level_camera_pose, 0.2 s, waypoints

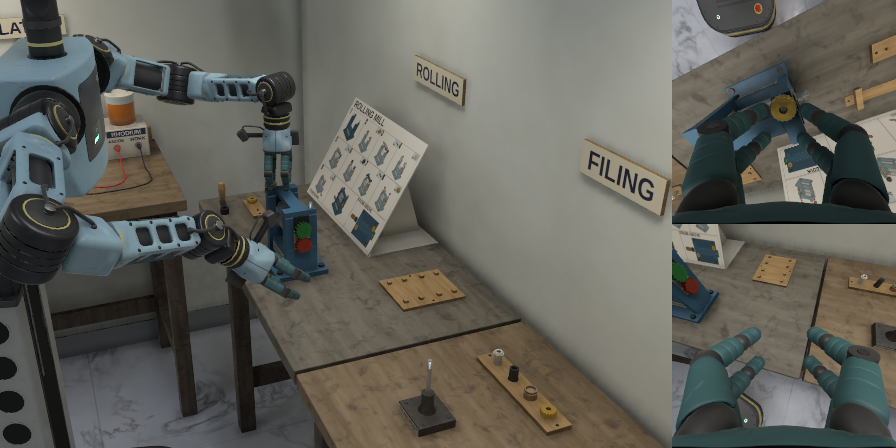R -89 704 1229, 61 64 47, 61 0 -79, 47, tips 19 -31 131, 19 32 131, -19 31 131, -19 -31 131. L -135 693 1665, 0 100 0, 3 0 100, 30, tips 19 23 131, 19 -23 131, -19 -22 130, -19 23 131. Base. Camera 1681, 0 44 90, 100 0 0
R478676557561564547561500421047t500500500i500500500m500500500r500500500 L466673666500600500503500600030t500500500i500500500m500500500r500500500 B500500500

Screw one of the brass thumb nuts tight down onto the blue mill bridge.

L465673669500600500447500585030t500500501
